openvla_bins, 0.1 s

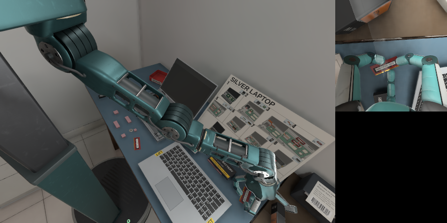R 291 333 569, -17 80 57, -98 -8 -18, 31, tips 0 -25 138, 18 11 136, -22 13 138. Base. Camera 1419, 8 -69 -72

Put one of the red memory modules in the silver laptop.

128 128 128 128 128 128 25 128 125 127 130 129 127 127 129 127 128 128 128
